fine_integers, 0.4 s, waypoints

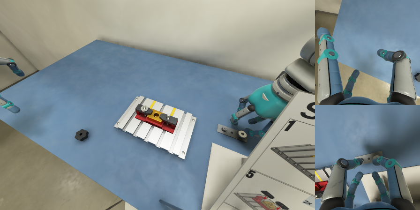R 286 -269 69, 7 2 -100, -100 1 -7, 34, tips 0 -24 123, 23 0 123, 0 23 123, -24 0 123. L 428 372 157, 48 11 -87, 45 -88 14, 61, tips 0 37 123, 92 0 112, 0 -37 123, -96 0 109. Base. Head -6 52. Camera 150 -8 353, 61 -6 -79, -10 -99 0
28550,-26878,6942,-21622,21834,-531,3371,0,-2365,12319,2336,0,12281,0,2346,12312,-2406,0,12276,42824,37220,15713,29237,7599,7995,6114,0,3714,12284,9217,0,11207,0,-3740,12334,-9570,0,10908,0,0,0,-1035,9082

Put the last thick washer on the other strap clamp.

27083,-28849,5976,-22147,22378,-30,3385,0,-2344,12266,2348,0,12277,0,2414,12268,-2418,0,12272,42836,37228,15663,29239,7598,7987,6198,0,3731,12286,9554,0,10894,0,-3814,12335,-9578,0,10912,1,0,-2,-1036,9075
